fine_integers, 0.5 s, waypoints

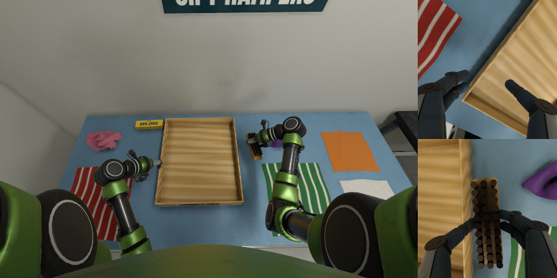R 521 -238 144, 21 16 -96, 13 -98 -14, 36, tips 0 -26 145, 12 26 146, -12 29 147. L 362 260 180, 18 -1 -98, 55 -83 11, 61, tips 0 39 146, 12 -38 147, -12 -38 147. Base. Head 0 60. Camera 99 -1 937, 49 0 -87, 0 -100 0
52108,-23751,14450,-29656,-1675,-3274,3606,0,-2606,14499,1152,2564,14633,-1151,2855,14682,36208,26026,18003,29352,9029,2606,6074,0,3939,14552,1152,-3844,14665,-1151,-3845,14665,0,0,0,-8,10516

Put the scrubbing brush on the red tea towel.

52116,-23780,20101,-29655,-1684,-3274,2135,0,-901,13995,1152,1270,14254,-1152,1346,14293,36225,26078,23591,29354,9029,2612,6109,0,3942,14558,1152,-3883,14668,-1151,-3883,14668,9,5,0,-20,10513
